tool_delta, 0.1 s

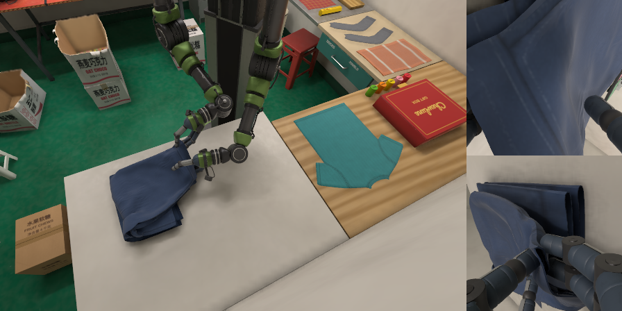R -180 763 484, -57 67 -47, 62 73 28, 0, tips 0 -10 146, 12 5 147, -12 6 147. L -167 811 395, -80 60 -7, -56 -78 -30, 68, tips 0 43 145, 12 -42 147, -12 -42 147. Base. Camera 865, 4 87 50, 100 -5 0

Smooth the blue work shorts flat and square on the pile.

R500501501t500532479i500475485m500473485 L501502499t500501499i500500500m500500500 B500500500
